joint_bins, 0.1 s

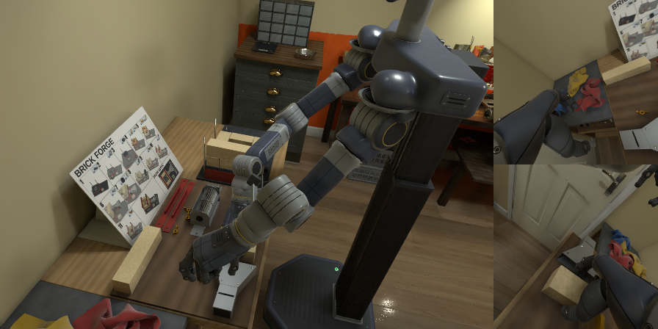R joints -31 51 -57 45 61 -49 -33, 365 289 56, 0 0 -100, -4 100 0, 64, tips 15 7 124, 23 86 126, 6 86 126, -10 40 66, -21 39 60. L joints 33 40 33 100 5 -107 -42, 384 538 254, 0 0 -100, -94 -34 0, 65, tips 15 -7 124, 23 -87 125, 6 -87 126, -10 -40 66, -22 -39 60. Torso joints 668. Base. Camera 276 930 832, 12 -80 -59, -98 -20 8

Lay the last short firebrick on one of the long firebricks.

128 128 128 128 128 128 128 170 128 128 128 128 128 128 128 128 128 128 128 128 128 128 128 128 128 128 128 128 128 128 171 128 128 128 128 128 128 128 128 128 128 128 128 128 128 128 128 128 128 128
